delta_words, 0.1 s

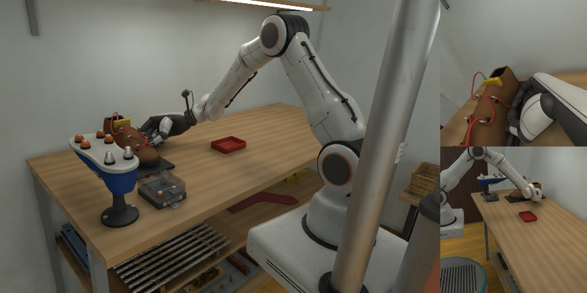R -268 411 1000, -57 56 -61, -71 5 70, 0, tips 26 54 155, 27 75 157, 9 62 98, -14 57 88, -30 57 79. Base. Camera 445, 2 37 93, 100 -4 0

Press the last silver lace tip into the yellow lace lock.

R right 1 up 2 away 1 tipaway 0t499503498i501495498m500500496r499500496l500501497 B500500500
